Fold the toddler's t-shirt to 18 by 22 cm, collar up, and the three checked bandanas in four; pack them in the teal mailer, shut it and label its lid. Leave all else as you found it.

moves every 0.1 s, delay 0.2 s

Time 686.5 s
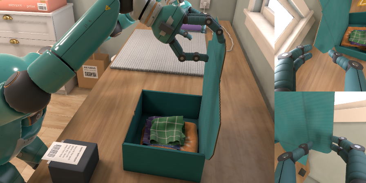C532 R541553385587546483545411491041t500474644i512532647m488532647e440569361 L555575476549559436414545475039t500529645i512472646m488472647e470585531

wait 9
R501503500
R501501500t500499500i500496499m500496499
R500497500t500494501i500500499m500500499
R500495500t500490501i500504500m500504500
R500494500t500490501i500505501m500505501
R501495500t500494500m500504501
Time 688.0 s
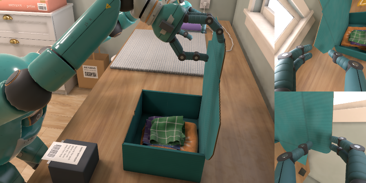C532 R541551385587547483546412491046t500469645i512532646m488532646e440568362 L556575476549559436414545475039t500529645i512472646m488472647e470585531

R505496500
R509497499i500501500
R510499498
R510501497
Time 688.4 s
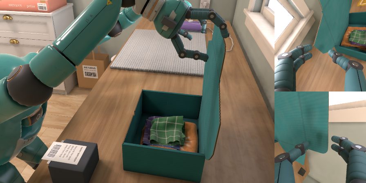C532 R543550385586547483546412491055t500463645i512535647m488535647e440567366 L556575475549559436414545475039t500529645i512472646m488472647e470585531

R510502497
R508504498
R505506499
R502507500
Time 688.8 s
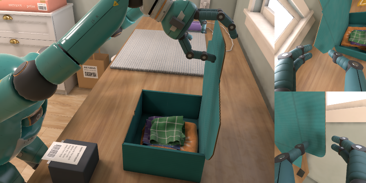C532 R547550384586547483546412491055t500463645i512536647m488535647e442568370 L556575476549559436414545475039t500529645i512472646m488472647e470585531

R500508500e499502491
R500508499
R500506500
R500505500
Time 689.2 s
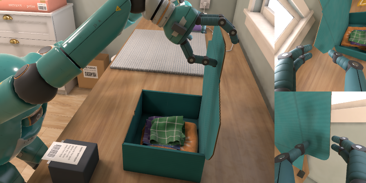C532 R548554384587547483546412491055t500463645i512536647m488535647e442569367 L556575475549559436414545475039t500529645i512472646m488472647e470585531

R500503500
hold
hold
R497501501t500504500i500496500m500496500
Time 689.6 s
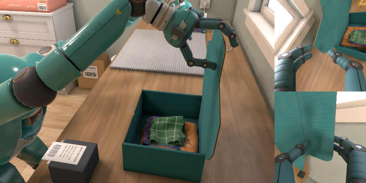C532 R548555384587547483546412491055t500463645i512536647m488535647e442570366 L556575475549559436414545475039t500529645i512472646m488472647e470585531

R495500501t500505500i500495500m500495500
R496500500t500505500i500495500m500495500
Rt500505500i500495500m500495500
R500500500t500505500i500494500m500495500
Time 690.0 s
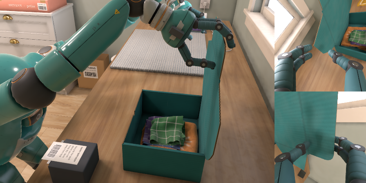C532 R547555384587547483546412491047t500467645i512532647m488531647e441570365 L556575475549559436414545475039t500529645i512472646m488472647e470585531

R501499500t500505500i500494500m500494500
Rt500505500i500494500m500494500
Rt500505500i500494500m500494500
R500499500t500505500i500494500m500494500
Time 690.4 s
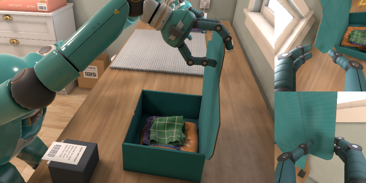C532 R547555384587547483546412491035t500473645i512526647m488525647e441570365 L556575476549559436414545475039t500529645i512472646m488472647e470585531

Rt500505500i500494500m500494500
Rt500505500i500494500m500494500
Rt500505500i500499500m500499500
R500500500t500505500
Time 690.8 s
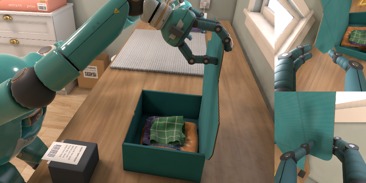C532 R547554384587547483546412491025t500478646i512520647m488520647e441569365 L556575476549559436414545475039t500529645i512472646m488472647e470585531

R499500500t500502499i500497499m500497499
R498499500t500504498i500493498m500493498
R498498500t500507497i500490497m500490497
R498498500t500508497
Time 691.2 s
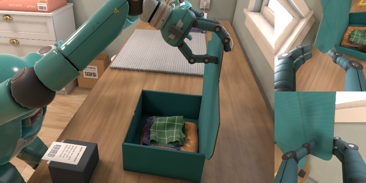C532 R546554384586547483546412491022t500480645i512519647m488519647e441569365 L556575475549559436414545475039t500529645i512472646m488472647e470585531

R498499500t500508498
R498500500i500496499m500496499
R498499500
R497499500t500506498i500496499m500496499
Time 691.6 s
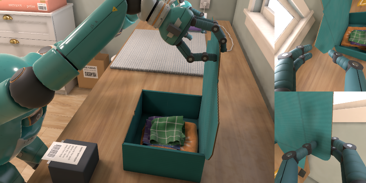C532 R545554385586548483547412491014t500483644i512514645m488514645e441569364 L556575476549559436414545475039t500529645i512472646m488472647e470585531

R497499501
R497499501
R497499501
hold
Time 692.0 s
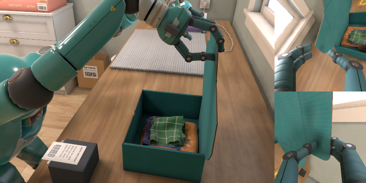C532 R544554385586548483547412491012t500484644i512513645m488513645e441569363 L556575475549559436414545475039t500529645i512472646m488472647e470585531

R499499500
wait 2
R499500500500500498500t500507497i500496499m500496499
R498501500499500496500t500511496i500493498m500493498
R497502500499500495500t500512496i500492498m500492498
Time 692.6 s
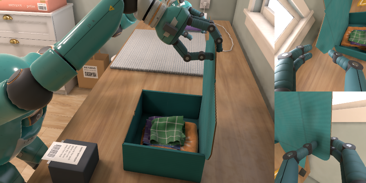C532 R543554385586547483546412491011t500484644i512513645m488513645e440569362 L556575476549559436414545475039t500529645i512472646m488472647e470585531

R497501501499500493500
R497501501498500492500t500511496i500491497m500491497
R497502501498499492500
R496502500498500491500
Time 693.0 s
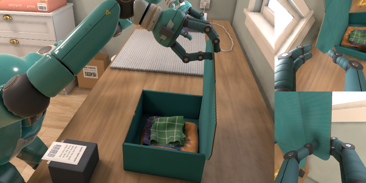C532 R542554385590540482539408492009t500486644i512512646m488512646e439571356 L556575475549559436414545475039t500529645i512472646m488472647e470585531

R496502500498500490500e495506483
R496502501498500490500e494505484
R495502501498500490500
R496502501498500490500
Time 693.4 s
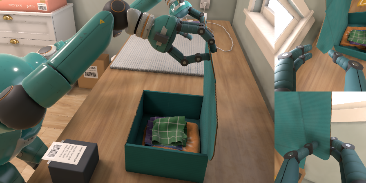C532 R540555385594528481528404495008t500486644i512512646m488512646e438574349 L556575476549559436414545475039t500529645i512472646m488472647e470585531

R496502501498500490500
R496503501498500489500
R496503501498500489500
R497503500498500491500
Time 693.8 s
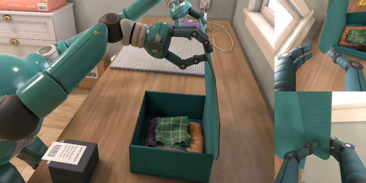C532 R539555386597515481515401497008t500486644i512512646m488512646e436577344 L556575476549559436414545475039t500529645i512472646m488472647e470585531

R497502500498500492500
R498501501499500493500
R499501500499500495500
R500500500
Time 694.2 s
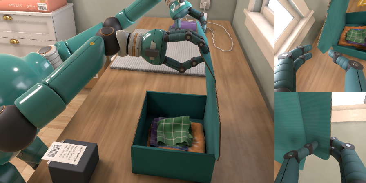C532 R537556386598504481504400499008t500486644i512512646m488512646e436580341 L556575475549559436414545475039t500529645i512472646m488472647e470585531

R500500500499501498500
hold
hold
R499500500499500498500
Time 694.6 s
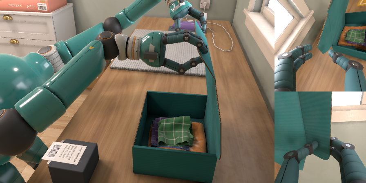C532 R537557386598501481501400500008t500486644i512512646m488512646e436581341 L556575475549559436414545475039t500529645i512472646m488472647e470585531

R498501500
R497502500500499498500
R495503500500498498500t500510496i500493497m500492497
R494504500
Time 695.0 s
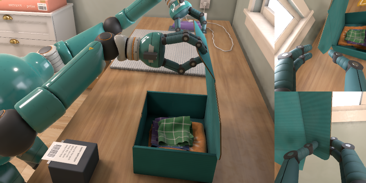C532 R536557386598500481500400500008t500486644i512512646m488512646e436581340 L556575475549559436414545475039t500529645i512472646m488472647e470585531

R493504501499499499500
R493504501e495499494
R494504501
R495505501
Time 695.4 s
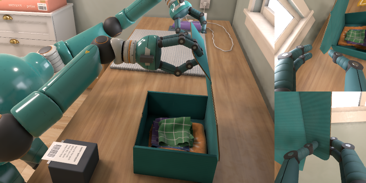C532 R534558387599500484500400501007t500487644i512512645m488511646e434582338 L556575476549559436414545475039t500529645i512472646m488472647e470585531

R495507501t500508497
R495508501
R496509500
R497510500
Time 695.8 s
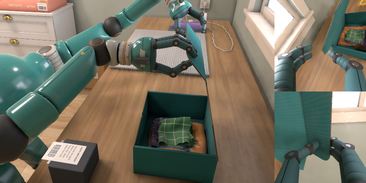C532 R531560387599499484499400501006t500489643i512512645m488511646e433582336 L555575476549559436414545475039t500529645i512472646m488472647e470585531

R497511500500500499500t500504498i500491497m500491496
R497512500t500503499
R498513500500500499500
R499513500500500499500i500491497
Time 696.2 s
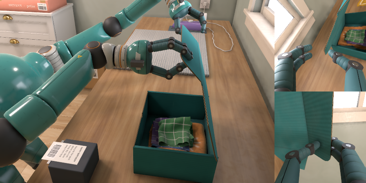C532 R528562387599497484497400501003t500491642i512512645m488511645e433583335 L555575476549559436414545475039t500529645i512472646m488472647e470585531

R500514500500500499500t500501500m500491497
R501515500500500498500
R502515499499500498500t500499501
R503515499499500498500m500490496
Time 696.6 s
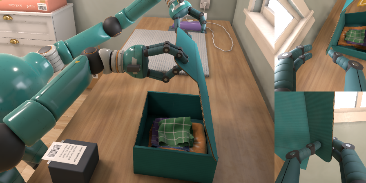C532 R526564388599494484494400501001t500493641i512511645m488511645e432586334 L555575476550559436414545475039t500529645i512472646m488472647e470585531

R503515499499500497500
R504515499499500496500e501507498
R504515499499500496500
R503514499499500496500m500492497
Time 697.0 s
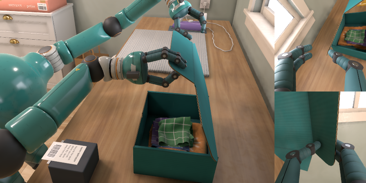C532 R526568388598489484489401502001t500492642i512511645m488510645e433588333 L555575476550559436414545475039t500529645i512472646m488472647e470585531

R503515499500500497500i500492497
R504513499500500498500
R505512499499500499500
R505511499
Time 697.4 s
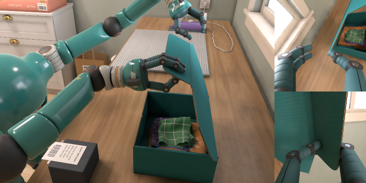C532 R526571388597482485483402503001t500492642i512510645m488510645e433591332 L555574476550559436414545475039t500529645i512472646m488472647e470585531

hold
hold
R503506499501500502500i500494497m500494497
R502503500i500498499m500498499
